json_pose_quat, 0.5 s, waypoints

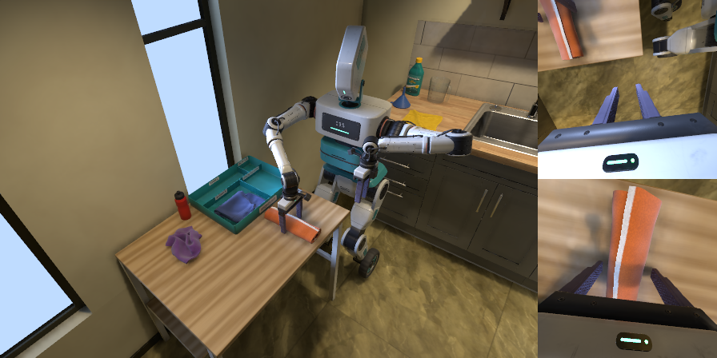R 531 -2 25, -1 0 -100, 100 3 -1, 112. L 327 228 162, 9 -1 -100, -100 0 -9, 40. Base. Camera 1356 675 1132, -56 -55 -62, -65 75 -7
{"right": {"position": [0.531, -0.002, 0.025], "rotation": [0.002, -0.697, -0.717, 0.003], "gripper": 0.112}, "left": {"position": [0.327, 0.228, 0.162], "rotation": [0.029, -0.706, 0.707, -0.034], "gripper": 0.040}, "base": [0.000, 0.000, 0.000]}

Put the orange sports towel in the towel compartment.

{"right": {"position": [0.530, -0.003, 0.019], "rotation": [0.002, -0.697, -0.717, -0.001], "gripper": 0.094}, "left": {"position": [0.328, 0.228, 0.162]}}
